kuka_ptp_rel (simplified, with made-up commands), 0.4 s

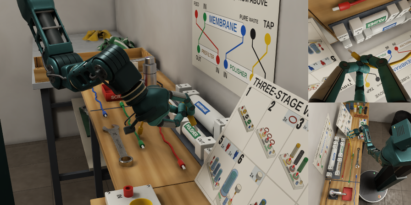R joints 83 37 76 26 -91 -103, 326 -504 158, 89 8 -44, 32 56 77, 9, tips 0 18 129, 9 5 151, -8 5 151. Torso joints 657. Base. Camera -184 -1300 538, 44 83 -34, 88 -48 -3

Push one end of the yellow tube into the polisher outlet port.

PTP_REL {A1 -6.16, A2 1.20, A3 -4.17, A4 -0.92, A5 -6.74, A6 20.48}
GRIP(0.0)
